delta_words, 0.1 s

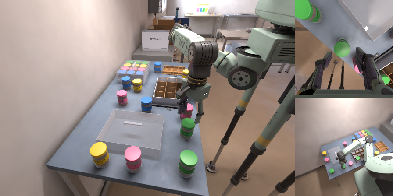R 164 387 429, 0 100 0, -57 0 82, 66. Base. Camera 506, -1 58 82, 100 1 0

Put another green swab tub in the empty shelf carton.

R left 1 near 6 tipaway 0 B500500500
